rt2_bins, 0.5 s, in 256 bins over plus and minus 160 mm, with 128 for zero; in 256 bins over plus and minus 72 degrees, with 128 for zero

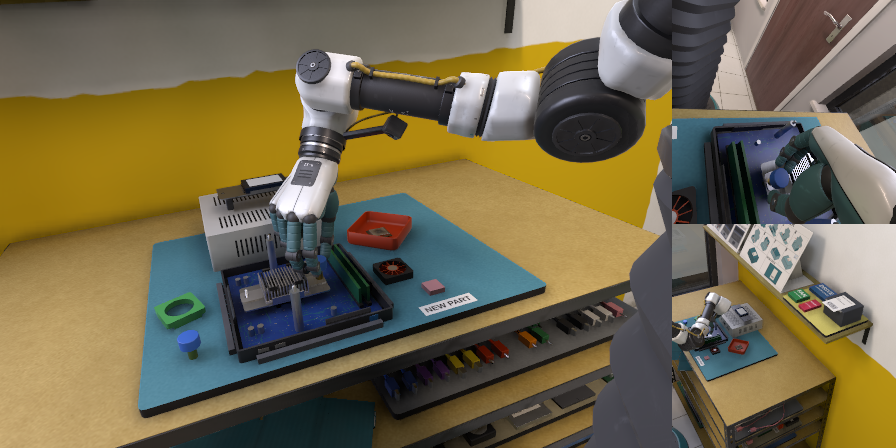R 417 -358 68, 1 -1 -100, 16 99 -1, 29, tips 15 24 124, 23 69 125, 6 67 125, -10 40 66, -22 39 59. Base. Camera 234 118 356, 28 -86 -42, -96 -27 -7

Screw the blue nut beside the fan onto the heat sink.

0 128 128 128 128 128 153 175 128 128 128 128 128 128 128 128 128 128 128 128 128 128 128 128 128 128
